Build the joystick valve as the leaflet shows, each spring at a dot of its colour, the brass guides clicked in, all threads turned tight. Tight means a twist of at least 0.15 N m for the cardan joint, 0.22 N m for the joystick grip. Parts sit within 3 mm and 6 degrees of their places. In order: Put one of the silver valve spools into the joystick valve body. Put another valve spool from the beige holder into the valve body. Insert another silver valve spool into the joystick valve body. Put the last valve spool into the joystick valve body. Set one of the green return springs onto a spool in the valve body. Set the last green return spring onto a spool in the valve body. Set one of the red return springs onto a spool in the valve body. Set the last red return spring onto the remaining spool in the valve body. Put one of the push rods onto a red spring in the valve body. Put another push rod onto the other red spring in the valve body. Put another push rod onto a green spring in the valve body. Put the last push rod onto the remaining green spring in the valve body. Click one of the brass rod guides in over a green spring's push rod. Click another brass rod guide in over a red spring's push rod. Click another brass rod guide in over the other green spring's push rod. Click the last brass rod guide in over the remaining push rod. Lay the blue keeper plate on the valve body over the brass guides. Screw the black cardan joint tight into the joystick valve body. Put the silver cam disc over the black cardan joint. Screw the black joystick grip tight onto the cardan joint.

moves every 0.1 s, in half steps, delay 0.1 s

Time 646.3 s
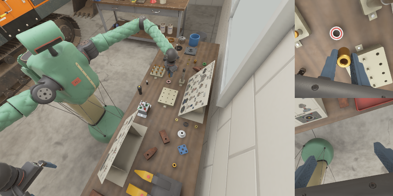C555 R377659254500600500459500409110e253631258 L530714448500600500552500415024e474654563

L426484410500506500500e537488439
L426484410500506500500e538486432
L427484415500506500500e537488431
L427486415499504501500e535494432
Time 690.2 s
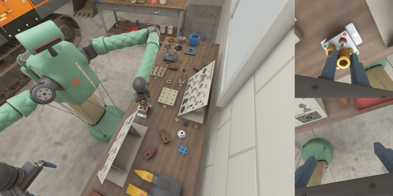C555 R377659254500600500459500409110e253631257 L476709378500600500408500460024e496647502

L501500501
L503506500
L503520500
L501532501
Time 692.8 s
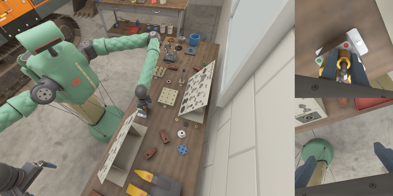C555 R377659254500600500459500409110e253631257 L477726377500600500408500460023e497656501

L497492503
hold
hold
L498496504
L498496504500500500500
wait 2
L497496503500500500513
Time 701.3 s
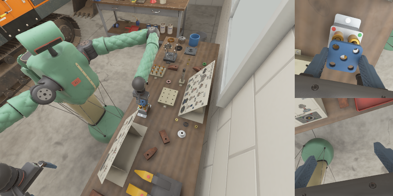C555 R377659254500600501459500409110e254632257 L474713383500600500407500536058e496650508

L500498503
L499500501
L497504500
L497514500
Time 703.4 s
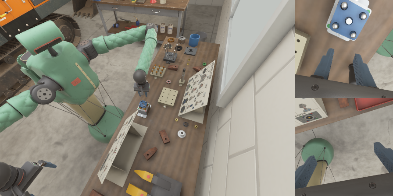C555 R377659254500600500459500409110e254632257 L475713401500600500401500511038e492651524

L506504598500458500500
L506502598500460500500
L506504598501462501500
L507502597501462501500
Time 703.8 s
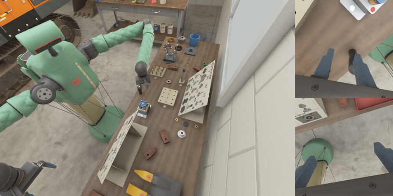C555 R377659254500600501459500409110e254632257 L477714420500600499401500483038e485652544

L507504597500460500500e450506587
L506504595500460500500
L506508598500460500500
L506526595500462500500
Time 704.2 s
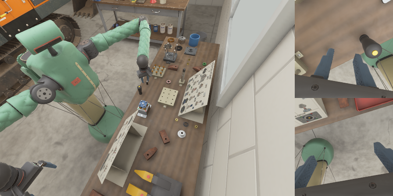C555 R377659254500600501459500409110e254632257 L478715440500600499410500456038e473654564

L506546587501466499500
L504560561503476500500
L503558530500488500500
L501540510
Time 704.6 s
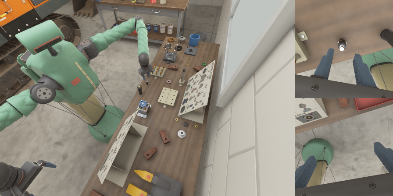C555 R377659254500600500459500409110e254632257 L479725454500600500421500438038e462659578

hold
L499498501
L497496503
hold
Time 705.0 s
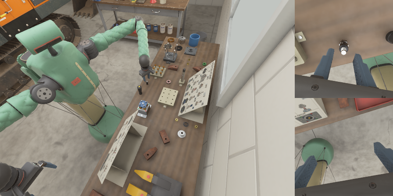C555 R377659254500600501459500409110e254632257 L480728455500600500422500438038e461660579

hold
hold
L500498500
hold
L499498501
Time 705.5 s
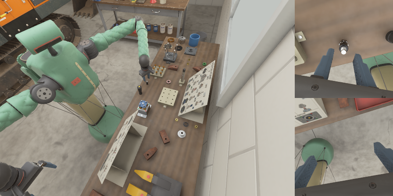C555 R377659254500600500459500409110e254632257 L480728455500600500422500438038e461660579

hold
hold
L498504504
L498512504e507500496
L498524504e507502493
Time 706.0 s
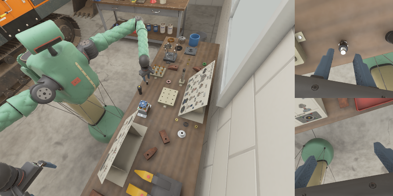C555 R377659254500600500459500409110e254632257 L480729455500600500422500438038e461661579

L498534504e507506490
L497542503
L499542501
L500532503
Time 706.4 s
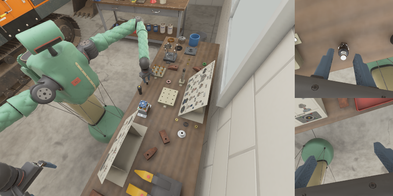C555 R377659254500600500459500409110e254632257 L479735455500600500422500438038e461662579

L500520503
hold
hold
L500498503
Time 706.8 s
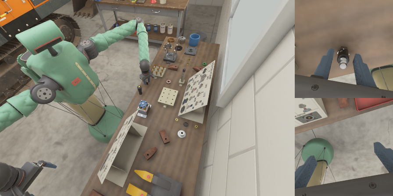C555 R377659254500600500459500409110e254632257 L479741455500600500422500438038e462663578

L500498503500500500462
hold
hold
hold
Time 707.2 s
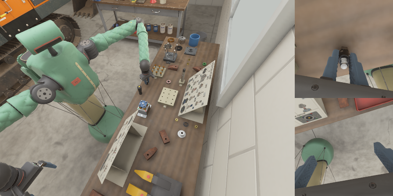C555 R377659254500600500459500409110e254632257 L479741455500600500422500438020e462663578

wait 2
L499490501
L499472501
L499450499500498500500
L498428489500494500500
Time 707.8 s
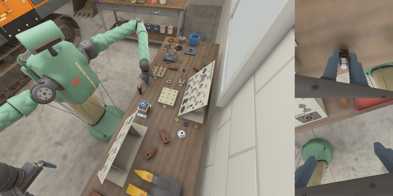C555 R377659254500600500459500409110e254632257 L479739455500600500422500438020e462663578

L496424466500484500500e528474469
L493430436500472500500e552472441
L492446415500464500500e567478417
L493458406500462500500e569480410
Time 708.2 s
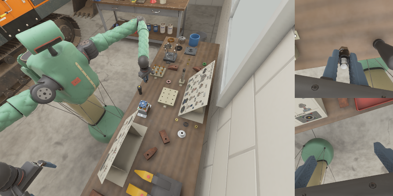C555 R377659254500600500459500409110e254632257 L479725448501600500429500429020e467658573

L493464406500460500500e567482401
L490464409500460500500e561482401
L490462406500460500500e558482398
L490466409499462501500e550480397
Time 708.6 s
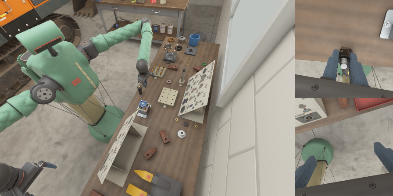C555 R377659254500600500459500409110e254632257 L477716426500600501454501411020e480654554

L491464405497460500500
L491464405499460499500
L491464405499460499500
L491466410500460500500
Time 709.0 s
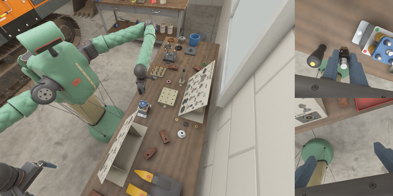C555 R377659254500600500459500409110e254633257 L476710406500600501481501402020e489649534

L491468410499460501500e527480396
L492472412497462500500e523480403
L493492428499468499500
L495524456500480500500
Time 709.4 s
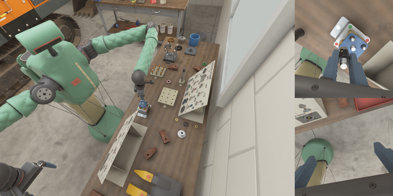C555 R377659254500600500459500409110e254631257 L474704387500600500509500400020e494645514

L497532481500490500500
L499518496
L500502503
hold
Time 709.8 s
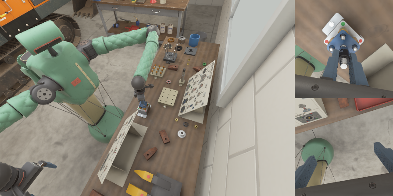C555 R377659254500600500459500409110e254632257 L474709383500600501516501401020e496647507

hold
L501500504
L503502506
L501504507
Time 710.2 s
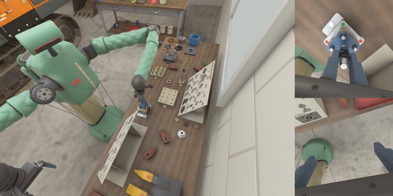C555 R377659254500600500459500409110e253632257 L474710383500600501515501401020e496647507

L500502506
L498502504
L499502501
L499502501
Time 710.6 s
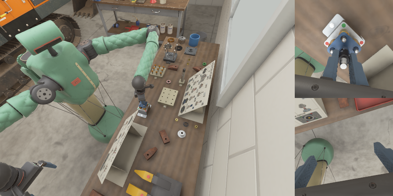C555 R377659254500600500459500409110e254632257 L474711384500600500515500401020e496648508

hold
L498502504
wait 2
L498502504497546500500e500506492
L498502504497590500500
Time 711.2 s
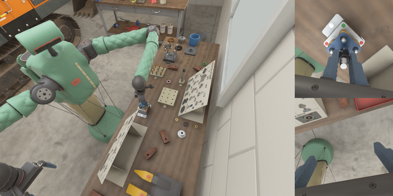C555 R377659254500600500459500409110e254632257 L474711383500600500514500401020e496648508

L498502504500616500500
L498500504500616500500e502512487
L498500504500616500500
L498500504500618500500e502508490
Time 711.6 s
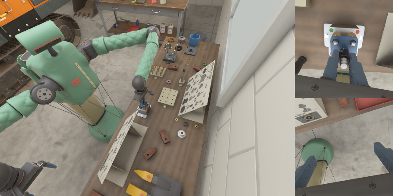C555 R377659254500600500459500409110e254632257 L474711383500600500440500420020e496649508

L498500504500616500500
L498500504500620500500
L498500504500616500500e502510487
L498500504500618500500
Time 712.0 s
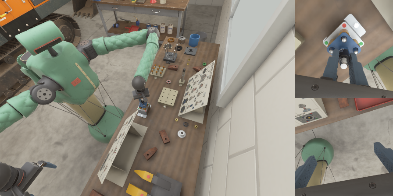C555 R377659254500600500459500409110e254632257 L474711383500600500401500489020e496651508

L498500504500618500500
L500500506500616500500e502510493
L500500506500614500500
L500500506500614500500e502506493
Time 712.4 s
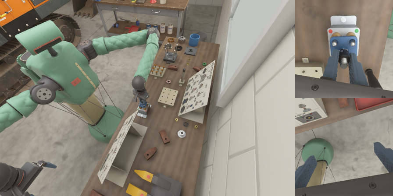C555 R377659254500600500459500409110e254632257 L474711383500600500424500566020e496652508

L500500506500616500500
L501500504500618500500
L501498504500620500500e502508493
L501498504500616500500
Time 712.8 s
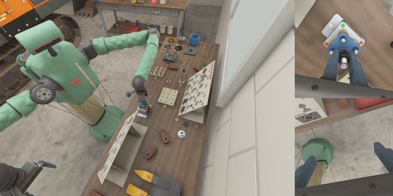C555 R377659254500600500459500409110e254631257 L474711383500600500496500600020e496654508

L500498503500616500500
L500496503500616500500e502506490
L500496503500616500500
L500494503500614500500e502502490
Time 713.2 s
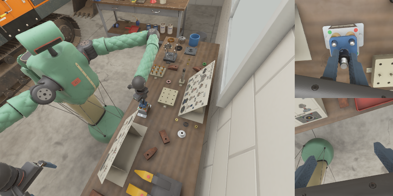C555 R377659254500600500459500409110e254632257 L474711384500600500563500578020e496654508

L500494503500618500500
L500494503500610500500
L500492503500570500500
hold
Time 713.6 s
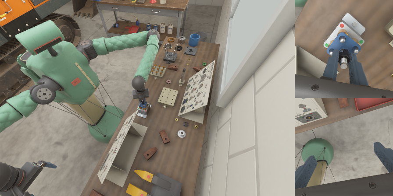C555 R377659254500600500459500409110e254632257 L474711384500600500600500509020e496655508

L500492503500504500500
hold
hold
L500496503500500500500
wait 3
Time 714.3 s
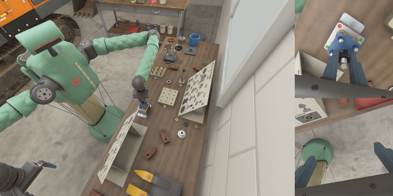C555 R377659254500600500459500409110e254632257 L474711384500600500600500496020e496656508

L500498503500500500500
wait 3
L500498503500500500510
L500498503500500500508
hold
hold
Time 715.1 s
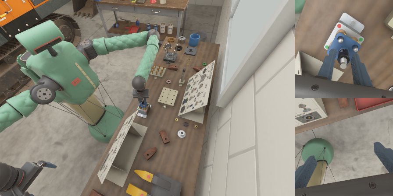C555 R377659254500600500459500409110e254632257 L475711384500600500600500495028e496656508

L497498503500498500500
L497496503500472500500
L497494503500434500500
L499494501500404500500e502500490
